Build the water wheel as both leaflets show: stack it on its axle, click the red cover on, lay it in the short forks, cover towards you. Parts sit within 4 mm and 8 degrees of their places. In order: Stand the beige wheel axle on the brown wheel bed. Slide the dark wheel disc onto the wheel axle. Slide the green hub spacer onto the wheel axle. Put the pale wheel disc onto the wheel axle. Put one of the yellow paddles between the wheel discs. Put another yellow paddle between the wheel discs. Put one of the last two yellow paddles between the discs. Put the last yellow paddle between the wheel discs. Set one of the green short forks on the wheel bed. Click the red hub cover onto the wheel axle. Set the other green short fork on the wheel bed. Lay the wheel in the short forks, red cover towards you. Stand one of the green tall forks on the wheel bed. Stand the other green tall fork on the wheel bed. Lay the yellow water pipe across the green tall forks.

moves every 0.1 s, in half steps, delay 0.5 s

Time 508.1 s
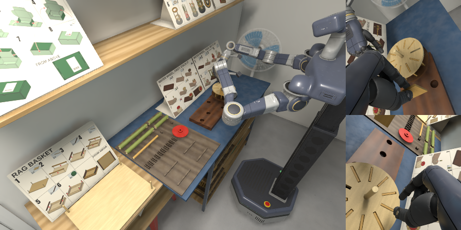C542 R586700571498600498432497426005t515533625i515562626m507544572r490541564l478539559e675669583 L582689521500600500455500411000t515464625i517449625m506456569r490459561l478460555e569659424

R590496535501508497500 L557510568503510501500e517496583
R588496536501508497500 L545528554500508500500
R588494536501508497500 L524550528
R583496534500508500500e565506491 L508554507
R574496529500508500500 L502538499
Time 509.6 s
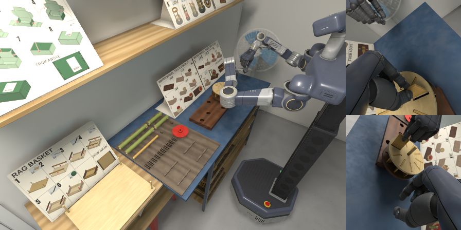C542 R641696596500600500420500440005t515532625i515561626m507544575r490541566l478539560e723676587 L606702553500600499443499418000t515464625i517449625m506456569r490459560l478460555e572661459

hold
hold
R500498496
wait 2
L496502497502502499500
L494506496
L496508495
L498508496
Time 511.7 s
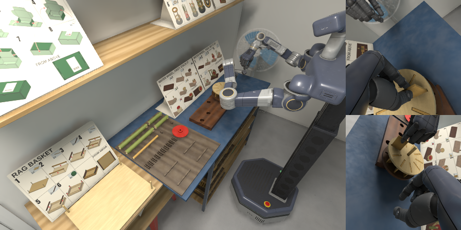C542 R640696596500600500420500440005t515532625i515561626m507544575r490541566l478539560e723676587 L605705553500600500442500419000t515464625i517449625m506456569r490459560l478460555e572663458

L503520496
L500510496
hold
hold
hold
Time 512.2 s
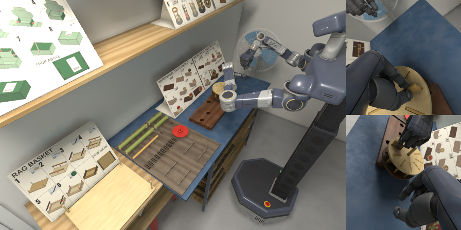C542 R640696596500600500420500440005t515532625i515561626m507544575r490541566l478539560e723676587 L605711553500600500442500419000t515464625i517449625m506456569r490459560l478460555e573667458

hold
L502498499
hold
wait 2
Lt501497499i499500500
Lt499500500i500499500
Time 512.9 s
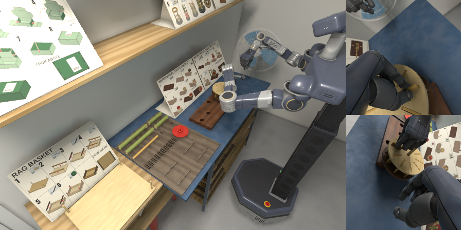C542 R640696596500600500420500440005t515532625i515561626m507544575r490541566l478539560e723676587 L605713553500600500442500419000t515464625i517449625m506456569r490459560l478460555e573668457

Lt500501500i500498501
Lt500503500i500497501
hold
hold
L501492497t500505500i498490500m500500502r500500502l500500502
L501478497t500502500i499492500m500500504r500501503
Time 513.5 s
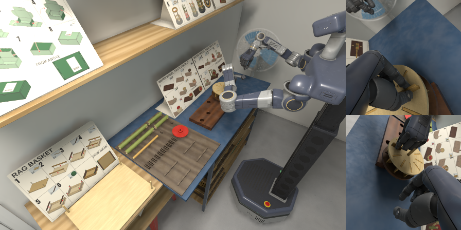C542 R640696596500600500420500440005t515532625i515561626m507544575r490541566l478539560e723676587 L605713553500600500442500419000t515465625i517448626m506456569r490459560l478460555e573667457

L502458495t500499500i499494499m500500504r500502503
L502438495r500501503l500500502
L501438497m500500502e494464507
L501452497r500500502
L499472498r500500501
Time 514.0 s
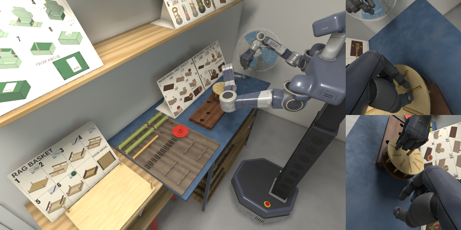C542 R640696596500600500420500440005t515532625i515561626m507544575r490541566l478539560e723676587 L605713553500600500442500419004t515469625i516444627m506456569r490459561l478460555e573667458

L501488497l501501501
hold
hold
hold
Rt500499500i500502500
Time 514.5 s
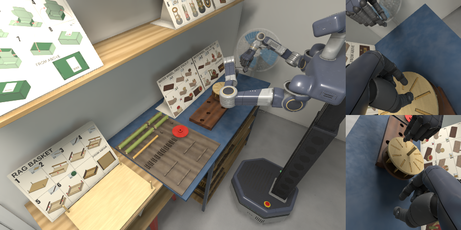C542 R641696596500600500420500440005t515532625i515561626m507544575r490541566l478539560e723676587 L605699553500600500442500419006t515468625i515438626m506456574r490460565l478460558e572660458

Rt500489502i499513502
Rt500474502i499529502
Rt500463499i499537498
Rt500467496i501530495
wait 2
Ri500502500
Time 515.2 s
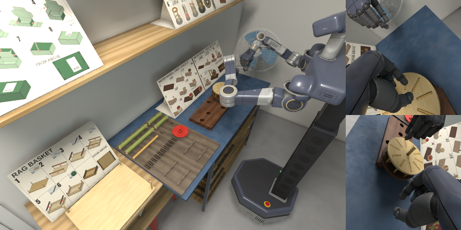C542 R641696596500600500420500440010t515530625i515565626m507544575r490541566l478539560e723676587 L605698553500600500442500419006t515468625i515438626m506456574r490460566l479461559e572659459

hold
hold
hold
hold
hold
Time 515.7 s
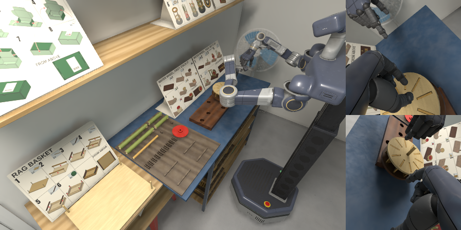C542 R640696596500600500420500440071t515489623i515605623m507544575r490541566l478539560e723676587 L605698553500600500442500419006t515468625i515438626m506456574r490460566l479461559e572659459

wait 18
R490498489500504500500t500512502i500494502 L491498491501496502500t500505500i499495500
R478498477500508500500t501516501i500488502 L480498485501490502500t500513500i499487500
R457498461500514500500t500516496i500488501e484500503 L463498473501482502500t500514500i500486500
R439500447502520499500t500512490i500489497e476500505 L449496462502476504500
R428500437502524499500t501512483i500490490e462502505 L438496454502470504500
R424498432501526502500t501510487i501487483e454500506 L432498450502466504500
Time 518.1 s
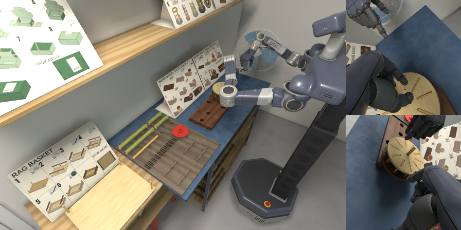C542 R640696596500600500420500440071t515489623i515606624m507544575r490541566l478539560e723676587 L605698553500600500442500418006t515468625i515438626m506456574r490460566l479461559e572659459

R421500431501526502500t500506492i501489486e448496507 L432496450502466504500
R421500431501526502500t499500499i500499498e439490507 L433496452500466504500
R421498431501526502500t500504499i499499500m500499498r500500499l501500498 L434496454501466506500
R422498433501526502500t500502500i500499498m500499500r500499500l501500500 L436496455503466505500
R428500437500524500500t500502499i500499499m500500499 L439496456502466504500e503488450
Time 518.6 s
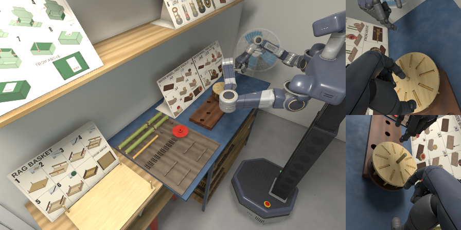C542 R625696583501600500411501455036t516513611i515584619m507544575r490541566l478539560e717676588 L592697544497600501462499408028t515482625i515424626m506456574r490460566l479461559e569659447

R436500444500522500500t500501499i500500499m500500498r500500498l500501499 L443498459500464504500
R454500460501516502500t500502499i500500499m500500497l500500498 L448498465500464504500
R474498477499510503500m500500497r500500497l500500497 L453496467502466504500
R490498489499506503500i500499499m500500497r500501497l500500498 L457496470501466506500
Rt500498500i500499499m500500503r500500502l500500502 L463496473501466506500e503488483
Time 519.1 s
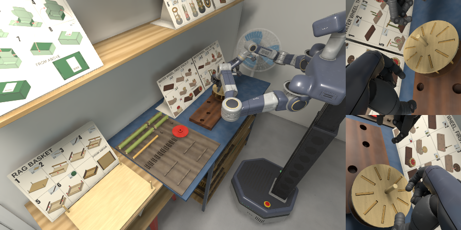C542 R603696564500600500402500478026t516519607i516577609m507543574r490540565l479539559e700674589 L573697531493600501494500400028t515483625i515423626m506456574r490460566l479461559e568657429

Rt500498501r500501503l500500502 L466496476500466504500e501482488
Rr500500502e501494502 L469498477500466504500
Rr500500502l501500501 L474498482503466505500
L479498483503466505500
L483498488500464504500
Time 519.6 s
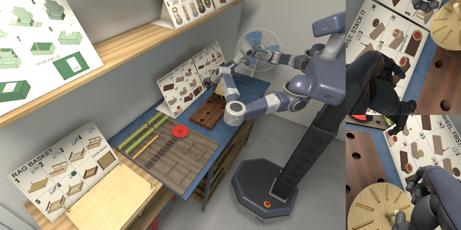C542 R593696556500600500401500489024t516521606i516576608m507544570r490541562l478539556e687672587 L558696521489599498528502404028t515483625i515423626m506456574r490460566l479461559e570654419

L487498491500464504500
L489498492501466506500
L491498491501466506500
L491498491502466504500e495490527
L489498492502466504500
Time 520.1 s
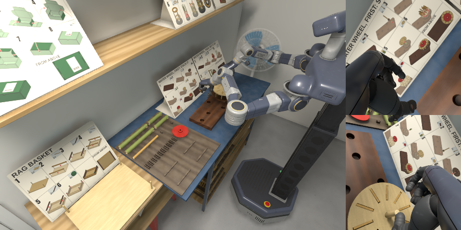C542 R593696556500600500401500489026t516519607i516576607m507543574r490540566l479539559e688671588 L550696515486599495558505419028t515483625i515423626m506456574r490460566l479461559e570651417

L490498494500468504500
L493500494500472504500
L496498495501480502500
L498498496501488502500
hold
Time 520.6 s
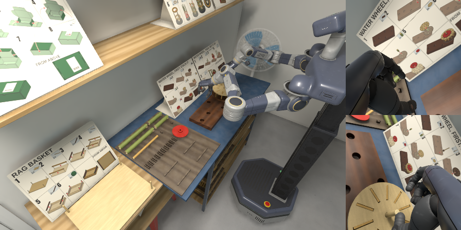C542 R593696556500600500401500489026t516519607i516576607m507543574r490540566l479539559e688671588 L547696513484598491582508443028t515483625i515423626m506456574r490460566l479461559e569650422

hold
hold
hold
R503500501
L504500498
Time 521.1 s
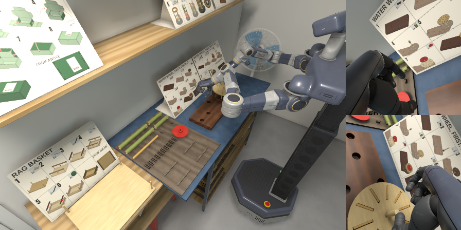C542 R593696557500600500401500489026t516519607i516576607m507543574r490540566l479539559e688671588 L545696512483598489591511460028t515483625i515423626m506456574r490460566l479461559e568650428

R504500500
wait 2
R502498499
B500502499
B499509497
B497518493
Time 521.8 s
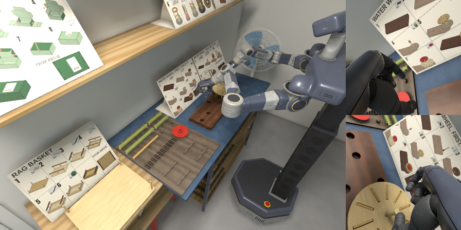C542 R594696557500600500401500489026t516519607i516576607m507543574r490540566l479539559e688671588 L545696512483598489591511460028t515483625i515423626m506456574r490460566l479461559e568650428

B496528490
B495536487
L497500493 B494544484
B493550481
B492556479
B492560477
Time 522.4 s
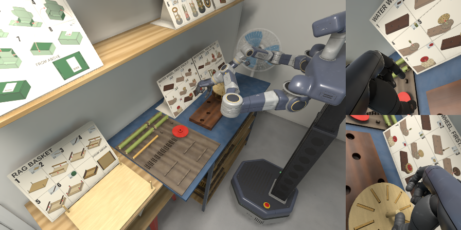C542 R593696556499600500400499490026t516519607i516576607m507543574r490540566l479539559e688671584 L544696511483598489591511459028t515483625i515423626m506456574r490460566l479461559e565650426

B492562476
B492563476
B492564477
B492562477
B492559478
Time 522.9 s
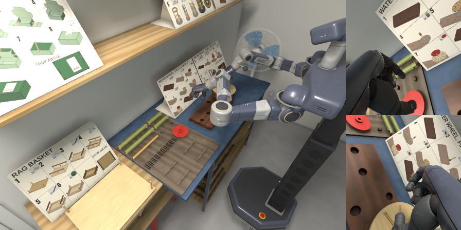C542 R586696539499600500400499497026t516519607i516576607m507543574r490540566l479539559e682671562 L533696498482598490588511453028t515483625i515423626m506456574r490460566l479461559e550650412

B492554479
B493549481
B494542484
B495534487
B497526490
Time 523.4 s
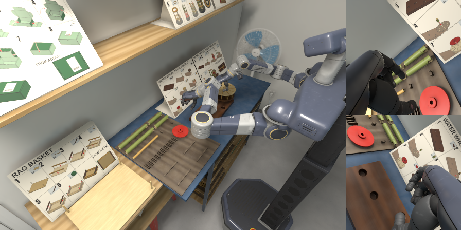C542 R573696518500600500400500506026t516519607i516576607m507543574r490540566l479539559e672671533 L517696482482598492583511445028t515483625i515423626m506456574r490460566l479461559e526650396

B498517494
B499508497
hold
hold
hold
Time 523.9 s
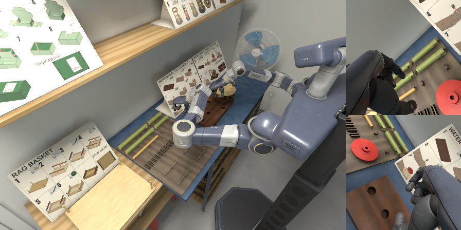C542 R564696503500600501401500513026t516519607i516576607m507543574r490540566l479539559e663671512 L505696471481598493579511440028t515483625i515423626m506456574r490460566l479461559e509650385

hold
hold
L495506504
L491514518
L482524533
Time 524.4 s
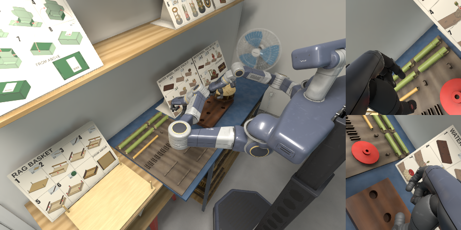C542 R562696502500600500401500514026t516519607i516576607m507543574r490540566l479539559e662671508 L504696470481598493578511439028t515483625i515423626m506456574r490460566l479461559e505650383

L472536549
L463546557e512522543
L461552563e516520552
L460552565e520524557
L460554565e525530557
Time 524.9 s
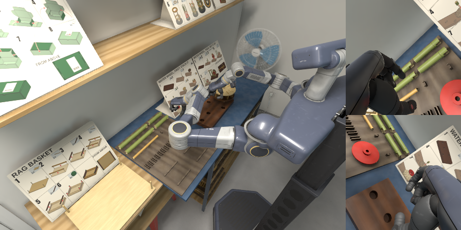C542 R562696501500600500401500514026t516519607i516576607m507543574r490540566l479539559e661671508 L502697472481598493578511439028t515483625i515423626m506456574r490460566l479461559e505651385

L459556564e530530563
L464560559e535528563
L471560547
L479558534
L486544522
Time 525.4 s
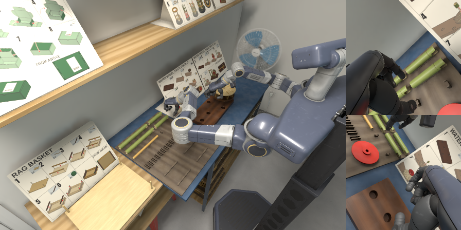C542 R562696501500600500401500514026t516519607i516576607m507543574r490540566l479539559e661671508 L492711488481598493578510439028t515483625i515423626m506456574r490460566l479461559e509657397

L494526512
L498510505
hold
hold
hold
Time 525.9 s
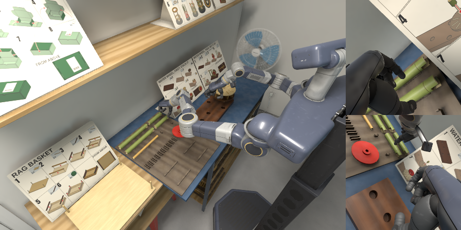C542 R562696502500600500401500514026t516519607i516576607m507543574r490540566l479539559e661671508 L482727503481598492578510439028t515483625i515423626m506456574r490460566l479461559e518665412

L503510496
L503522496
L504530498
L502532499500500500500
L502528499
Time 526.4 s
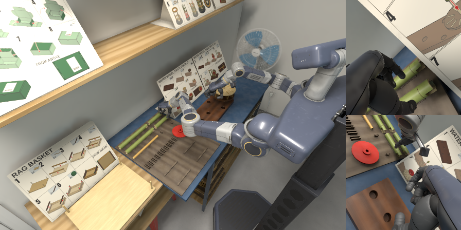C542 R562696501500600500401500514026t516519607i516576607m507543574r490540566l479539559e661671508 L481731505481598493578511439028t515483625i515423626m506456574r490460566l479461559e520667415

L502520499
L503510496
hold
hold
Lt501493500i500505500
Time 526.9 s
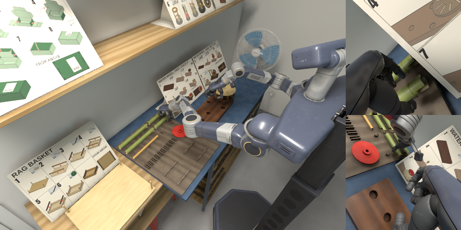C542 R562696501500600500401500514026t516519607i516576607m507543574r490540566l479539559e661671508 L481739505481598493578510439028t515483625i515423626m506456574r490460566l479461559e522670416

Li500506500
Lt500493500i500506500
Lt500494500i500506500
Lt500495500i500506500
Lt500494500i500506500
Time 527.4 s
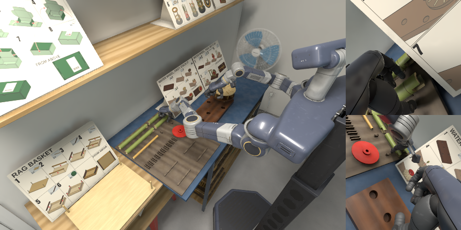C542 R562696501500600500401500514026t516519607i516576607m507543574r490540566l479539559e661671508 L481741505481598493578511439028t515483625i515424626m506456574r490460566l479461559e523671416

Lt500499500
Lt500495498i500505498
Lt500491497i501509497m500500497r500499498l500500498
Lt501487496i502511496r500500497
Lm500500497r500500497l501500497
